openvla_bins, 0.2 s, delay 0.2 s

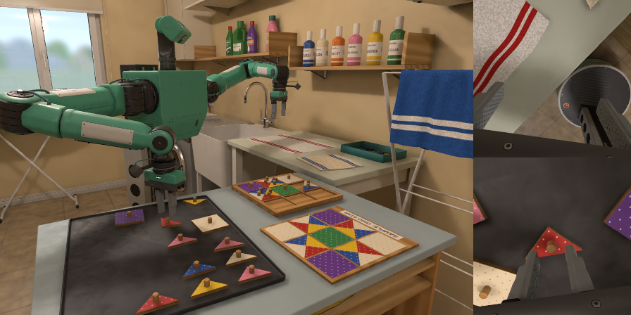R -202 152 920, 0 96 27, -88 -12 45, 31. L 214 -216 1611, 1 96 26, -50 23 -84, 110. Base. Camera 439, -1 -96 -26

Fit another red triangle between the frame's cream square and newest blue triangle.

129 128 129 128 128 128 71 128 128 128 128 128 128 255 128 128 128
